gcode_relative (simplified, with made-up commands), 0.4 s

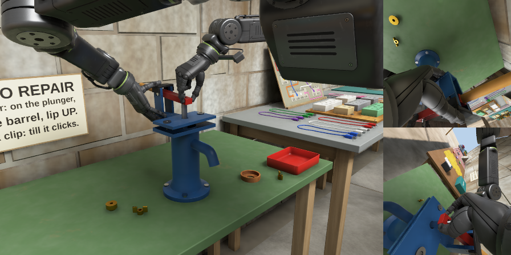R 464 51 276, 26 4 -97, -6 100 3, 11, tips 13 23 104, 13 55 105, 6 38 53, -9 35 47, -18 35 43. L 571 79 261, 14 -99 -5, 13 -4 99, 81, tips 13 10 103, 19 -95 102, 4 -94 105, -9 -96 100, -24 -82 89. Base. Camera -193 462 414, 81 -52 -27, -55 -84 -2

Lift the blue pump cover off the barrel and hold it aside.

T1 G91 G1 X0.3 Y-0.1 Z14.7 A0.0 B0.0 C0.0 S0.0
T2 G91 G1 X0.6 Y0.5 Z7.5 A0.6 B-0.5 C0.5 S77.1
